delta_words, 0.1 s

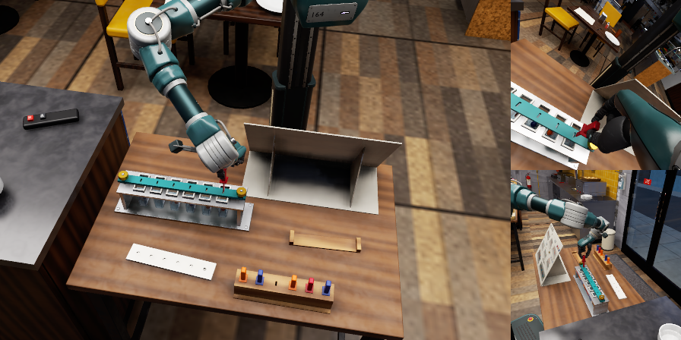R -51 905 782, 0 100 3, 18 -3 98, 3, tips 15 35 124, 15 61 125, 7 45 62, -10 42 56, -22 42 51. Base. Camera 1099, 3 75 66, 100 -4 0

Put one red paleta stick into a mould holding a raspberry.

R left 2 down 4 tipaway 0 close 3t501511497i501491497m500500500r500499501l500500500 B500500500
